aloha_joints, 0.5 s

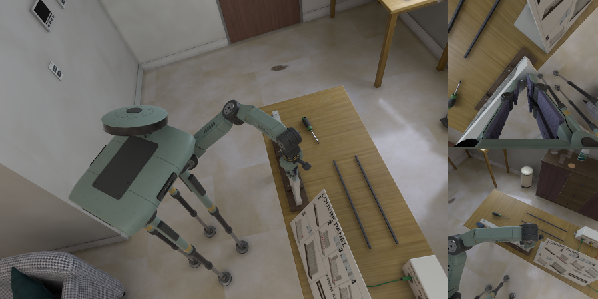R joints 41 119 83 72 64 104 -14, 309 -551 1069, 0 0 -100, -97 24 0, 15. Torso joints 616. Base. Camera -238 -848 2170, 40 47 -79, 47 -84 -26
[0.709, 2.074, 1.456, 1.254, 1.112, 1.819, -0.237, 0.12, 0.616, 0.000, 0.000, 0.000]

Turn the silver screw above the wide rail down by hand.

[0.723, 2.077, 1.466, 1.252, 1.110, 1.811, -1.405, 0.12, 0.617, 0.000, 0.000, 0.000]
